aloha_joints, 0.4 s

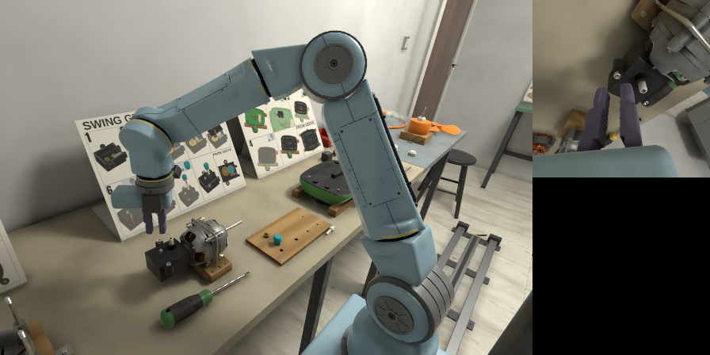R joints 4 29 43 100 -38 71 -114, 490 222 116, -4 4 -100, -66 -75 0, 14. Torso joints 365. Base. Camera 16 458 509, 57 -67 -47, -73 -68 7
[0.076, 0.504, 0.748, 1.743, -0.663, 1.238, -1.986, 0.19, 0.365, 0.000, 0.000, 0.000]

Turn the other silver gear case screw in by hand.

[0.065, 0.519, 0.753, 1.788, -0.738, 1.178, -2.079, 0.19, 0.365, 0.000, 0.000, 0.000]
